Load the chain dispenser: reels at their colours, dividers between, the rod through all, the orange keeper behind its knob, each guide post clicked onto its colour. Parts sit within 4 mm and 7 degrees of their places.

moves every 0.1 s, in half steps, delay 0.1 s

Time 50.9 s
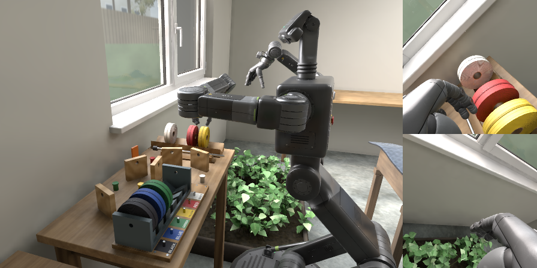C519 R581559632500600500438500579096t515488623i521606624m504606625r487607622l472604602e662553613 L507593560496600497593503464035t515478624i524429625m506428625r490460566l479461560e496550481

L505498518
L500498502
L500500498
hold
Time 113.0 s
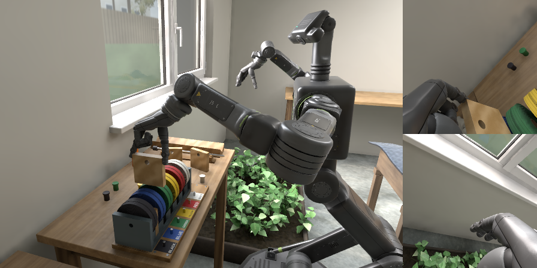C519 R568558623500600500426500567096t515488623i521606624m504606625r487607622l472604602e651553619 L467577420486597479595507469060t516505625i515404626m507455563r490457556l479460553e547549365

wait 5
L498506500498500502500
L498516498497500504500
L498534498
L498546500
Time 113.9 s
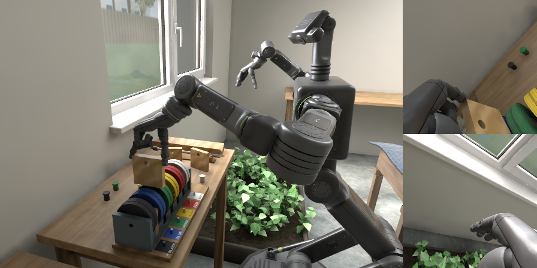C519 R568558623500600500426500567096t515488623i521606624m504606625r487607622l472604602e651553619 L466579419485596478595507469060t516505625i515404626m507455563r490457556l479462554e548549364

L500558502
L500564500
L500564500
L500558500
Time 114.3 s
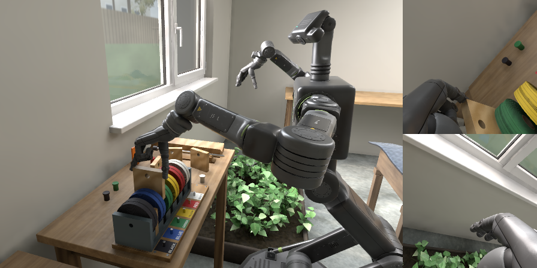C519 R568558623500600500426500567096t515488623i521606624m504606625r487607622l472604602e651553619 L466590420485596478595508469060t516505625i515404626m507455563r490457556l479462554e549551364

L500548502
L500540500
L500524500
hold
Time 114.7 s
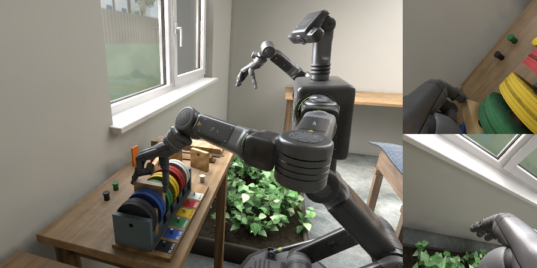C519 R568558623500600500426500567096t515488623i521606624m504606625r487607622l472604602e651553619 L466599420485596478595508469060t516505625i515404626m507455563r490457556l479462554e549553364

hold
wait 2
L500502502
L500506502
L500508502
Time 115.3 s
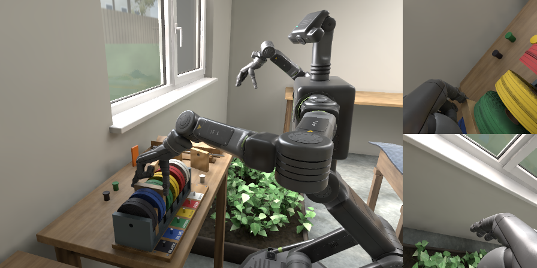C519 R568558623500600500426500567096t515488623i521606624m504606625r487607622l472604602e651553619 L466600420485596478595508469060t516505625i515404626m507455563r490457556l479462554e549553364

L500506500
L500506500
L500510500
L500498500
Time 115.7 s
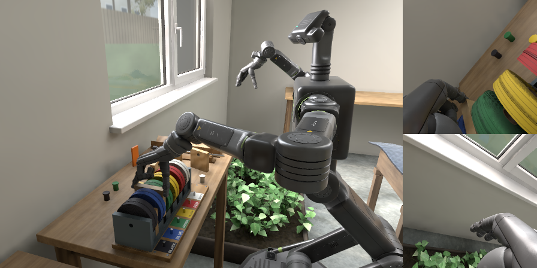C519 R568558623500600500426500567096t515488623i521606624m504606625r487607622l472604602e651553619 L466601420485596478595508469060t515504625i515403626m507455563r490457556l479462554e549553364

hold
hold
hold
hold
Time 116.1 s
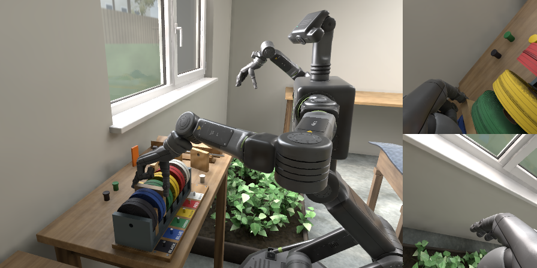C519 R568558623500600500426500567096t515488623i521606624m504606625r487607622l472604602e651553619 L466601420485596478595508469060t515504625i515403626m507455563r490457557l479462554e549553364

hold
L500496500
L498492500
L498492500
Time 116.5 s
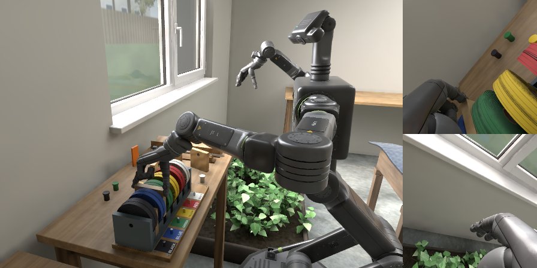C519 R568558623500600500426500567096t515488623i521606624m504606625r487607622l472604602e651553619 L467601420485596478595508469060t516504625i515403626m507455563r490457556l479462554e549553364

hold
L500498500
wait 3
L498500500
L498502498502500498500
L498504498
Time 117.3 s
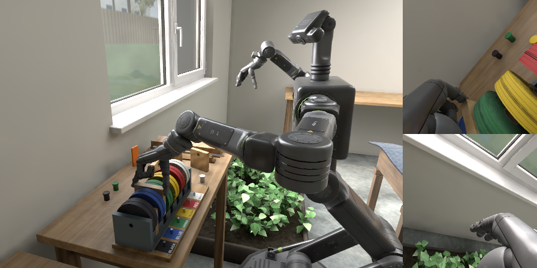C519 R568558623500600500426500567096t515488623i521606624m504606625r487607622l472604602e651553619 L466600420485596478595508469060t516504625i515403626m507455563r490457557l479462554e549553364

L500504498
L500504500
L500504502
L500506502
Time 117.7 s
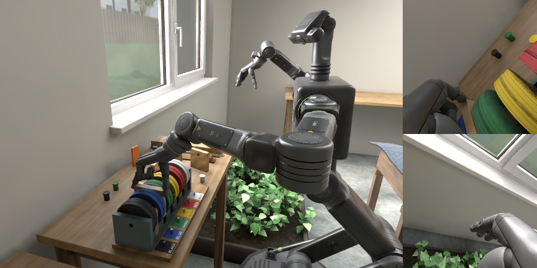C519 R568558623500600500426500567096t515488623i521606624m504606625r487607622l472604602e651553619 L466602419486597479595507469060t516504625i515403626m507455563r490457556l479462554e550553364

L500508502
L500510500
L500510500
L498510500
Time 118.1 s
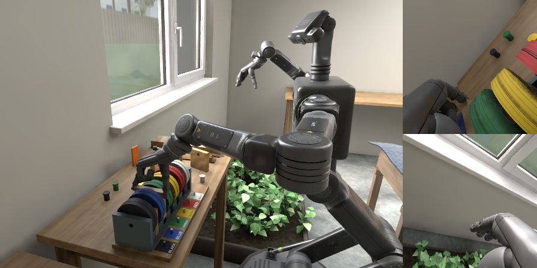C519 R568558623500600500426500567096t515488623i521606624m504606625r487607622l472604602e651553619 L467603420485597479595507469060t516504625i515403626m507455563r490457556l479462554e550553364

L498510500
L498510500
L500510500
L500510500
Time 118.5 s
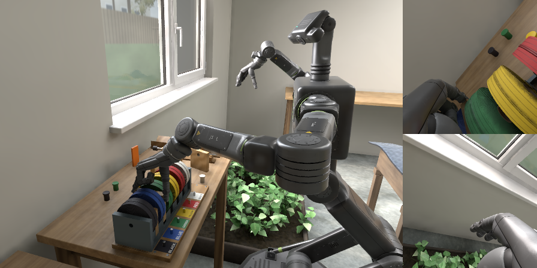C519 R568558623500600500426500567096t515488623i521606624m504606625r487607622l472604602e651553619 L466606419485597479595507469060t516504625i515403626m507455563r490457557l479462554e549554364

L500508500
hold
hold
hold
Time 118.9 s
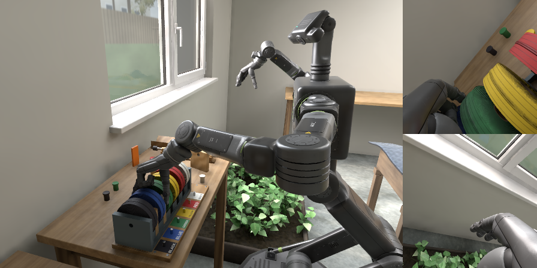C519 R568558623500600500426500567096t515488623i521606624m504606625r487607622l472604602e651553619 L466607420486597479595507469060t516504625i515403626m507455563r490457556l479462554e549554364

Lt500486502i500513502
Lt499500500i500501500
Lt500501500i500499500
Lt500501500i500499500
Lt500501500i500499500
L500498500t500503499i500498499m500500501r500500501
Lt500504499i500495499m500501505r500501502l500500503
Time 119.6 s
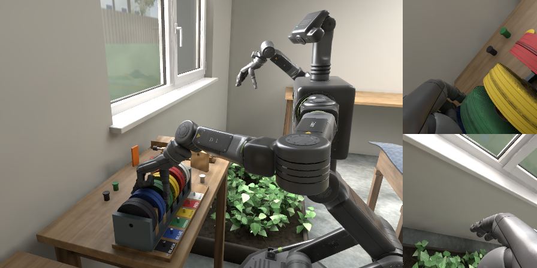C519 R568558623500600500426500567096t515488623i521606624m504606625r487607622l472604602e651553619 L466607420485597479595507469064t515507625i515401626m507455563r490457556l479462554e549554364

Lt500504499i500495498m500500506r500503504
Li500495498m500500506r500501503
Li500497499m500500506l500500502
Lt500501500r500500502
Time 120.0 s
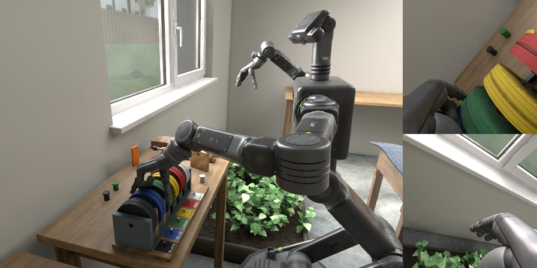C519 R568558623500600500426500567096t515488623i521606624m504606625r487607622l472604602e651553619 L466607420485597479595507469071t515511623i515396624m507456569r490459560l479462557e549554364

hold
Lm500500501r500500502l500499501
Lr500500502
Lr500500502
Lr500500502l501500501
Lr500500502
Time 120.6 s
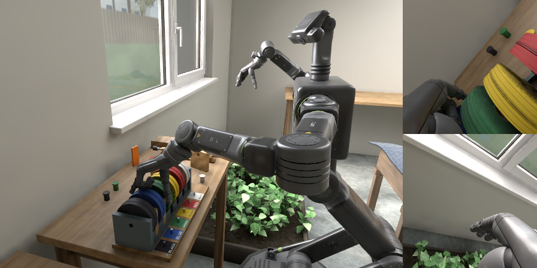C519 R568558623500600500426500567096t515488623i521606624m504606625r487607622l472604602e651553619 L466607419485597479595507469072t515512623i515395624m507456574r490459565l479461559e549554364

hold
Lr500501501
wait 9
L498474500
L498448502
L498418512500506500500
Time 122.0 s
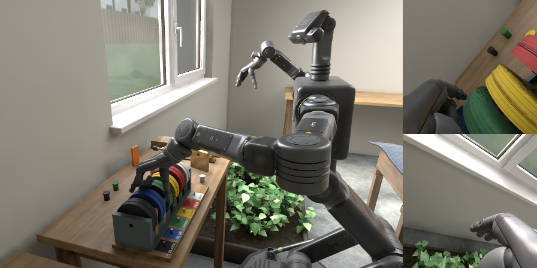C519 R568558623500600500426500567096t515488623i521606624m504606625r487607622l472604602e651553619 L466603420485597479595508469072t515512623i515395624m507456574r490460566l479461560e550553364

L498408526500516498500
L498426546500528498500
L496460560500536500500
L495490570500540500500
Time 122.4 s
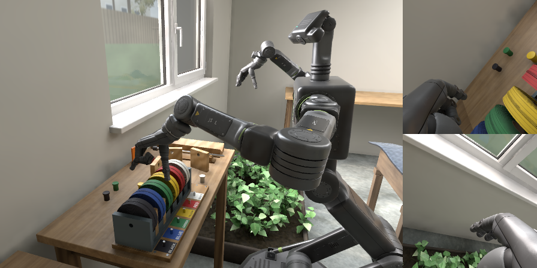C519 R568558623500600500426500567096t515488623i521606624m504606625r487607622l472604602e651553619 L466589427483597482589507454072t515512623i515395624m507456574r490460566l479461560e546552365

L493502570500542500500
L495506570500542500500
L495506570500542500500e466496524
L495504570500542500500e469494522
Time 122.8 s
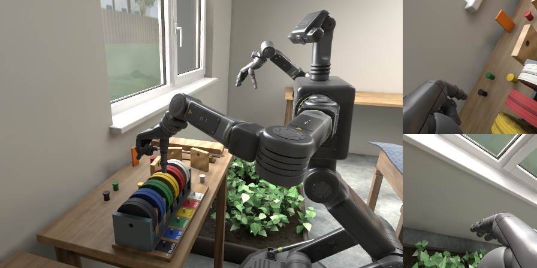C519 R568558623500600500426500567096t515488623i521606624m504606625r487607622l472604602e651553619 L465590441478597487573507431072t515512623i515395624m507456574r490460566l479461560e540552369

L495504570500544500500
L495506568500542500500
L495506568502542500500
L493504570502542500500
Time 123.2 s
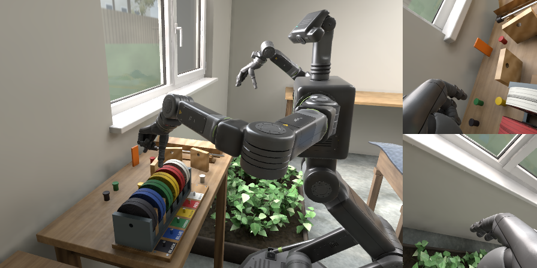C519 R568558623500600500426500567096t515488623i521606624m504606625r487607622l472604602e651553619 L464591453476597492553506416072t515512623i515395624m507456574r490460566l479461560e535551374

L495504568500542500500
L495504570500542500500
L495506570500542500500
L493506568500542500500
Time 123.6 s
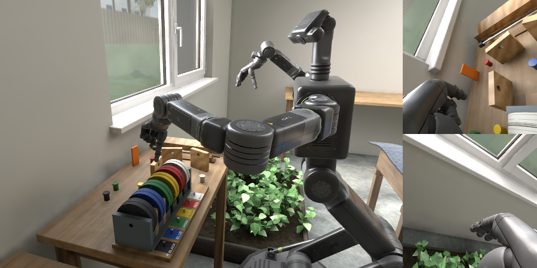C519 R568558624500600500426500567096t515488623i521606624m504606625r487607622l472604602e651553619 L462592469475597500524507403072t515512623i515395624m507456574r490460566l479461560e525553384

L493504568500542500500e460504553
L495504568500542500500
L495508566500542500500
L496526562500540500500
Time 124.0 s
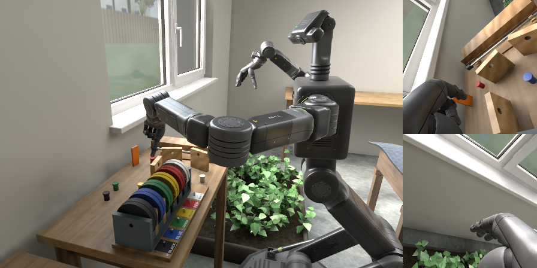C519 R568558624500600500426500567096t515488623i521606624m504606625r487607622l472604602e651553619 L461593481476597506499506400072t515512623i515395624m507456574r490460566l479461560e519554392

L495548554502534500500
L497558536502522500500
L498552514500510500500
L500532502
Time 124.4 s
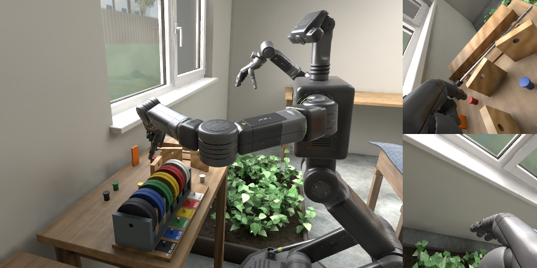C519 R568559624500600500426500567096t515488623i521606624m504606625r487607622l472604602e651553619 L461602491478597511480507402072t515512623i515395624m507456574r490460566l479461560e513559403

hold
hold
hold
L500500498
hold
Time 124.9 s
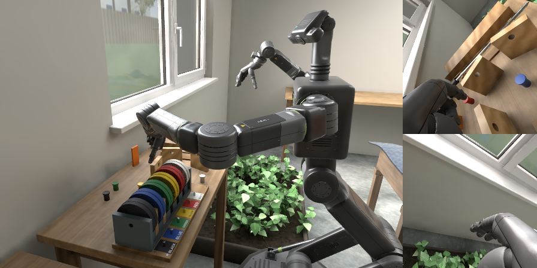C519 R568558624500600500426500567096t515488623i521606624m504606625r487607622l472604602e651553619 L461605491478597511479506402072t515512623i515395624m507456574r490460566l479461560e513561404

L501500496
hold
L503498496
hold
hold
